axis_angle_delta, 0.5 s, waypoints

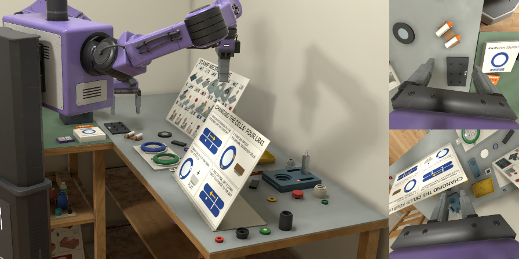R 432 -322 338, 0 0 -100, 68 74 0, 28. L 479 207 98, 0 0 -100, -84 54 0, 86. Base. Camera -912 -1469 742, 69 65 -31, 69 -72 4

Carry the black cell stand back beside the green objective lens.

right position: 0.0 0.0 0.0
left position: 1.5 7.2 -4.6; rotation: 0.02 0.02 1.00 8.8
base: 0.0 0.0 0.0
